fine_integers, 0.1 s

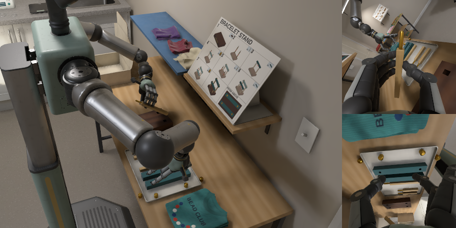R 374 -309 116, 0 27 -96, -100 1 1, 60, tips 0 -40 145, 23 102 130, 0 38 146, -23 103 129. L 399 84 193, -29 -93 -23, -48 35 -80, 9, tips 0 15 143, 23 -12 146, 0 -12 146, -23 -12 146. Base. Camera -17 -1105 1113, 33 72 -61, 92 -39 3
37367,-30868,11577,-20636,20858,2943,6020,0,-3998,14472,2303,10151,13023,0,3792,14645,-2303,10262,12914,39859,8434,19260,3177,-20881,15092,912,0,1462,14338,2303,-1250,14623,0,-1220,14630,-2303,-1196,14614,0,0,0

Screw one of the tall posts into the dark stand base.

37356,-30884,11573,-20633,20857,2945,6053,0,-3961,14531,2303,10294,12885,0,3826,14648,-2303,10254,12921,40725,9065,19232,5080,-19769,14939,0,0,-1843,12336,2303,944,13527,0,972,13534,-2303,996,13518,-4,2,-3
